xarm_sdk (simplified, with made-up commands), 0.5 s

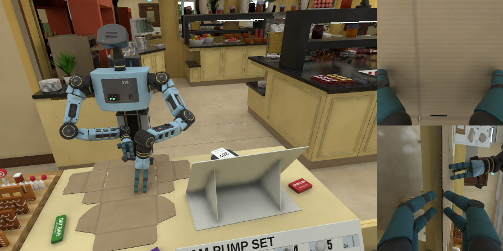R 315 46 800, 93 28 -24, 24 3 97, 14, tips 19 -15 131, 19 15 131, -19 15 131, -19 -15 131. L 510 136 801, 3 -20 -98, -99 -13 -1, 112, tips 19 93 114, 19 -94 113, -19 -93 114, -19 94 113. Base. Camera 1369 351 1491, -90 2 -44, 4 100 -3
right.set_servo_cartesian([315.3, 46.0, 799.6, 103.7, -2.3, 106.5])
right.set_gripper_position(107)
right.move_thumb(18.6, -15.1, 131.0)
right.move_index(18.6, 15.1, 131.2)
right.move_middle(-18.6, 15.1, 131.2)
right.move_ring(-18.6, -15.2, 131.2)
left.set_servo_cartesian([510.3, 136.4, 800.5, -179.7, -11.6, -82.6])
left.set_gripper_position(850)
left.move_thumb(18.6, 93.2, 113.8)
left.move_index(18.6, -93.7, 113.3)
left.move_middle(-18.6, -93.1, 113.8)
left.move_ring(-18.6, 94.0, 113.0)
base.move(0.0, 0.0, 0.0)

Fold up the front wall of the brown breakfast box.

right.set_servo_cartesian([344.2, 49.2, 818.0, 118.9, -4.4, 105.5])
right.set_gripper_position(108)
right.move_index(18.6, 15.3, 131.2)
right.move_middle(-18.6, 15.3, 131.2)
right.move_ring(-18.6, -15.3, 131.2)
left.set_servo_cartesian([510.0, 134.4, 794.6, -179.9, -12.0, -82.6])
left.move_thumb(18.6, 94.0, 112.7)
left.move_index(18.6, -94.7, 112.3)
left.move_middle(-18.6, -92.0, 115.1)
left.move_ring(-18.6, 89.0, 117.1)
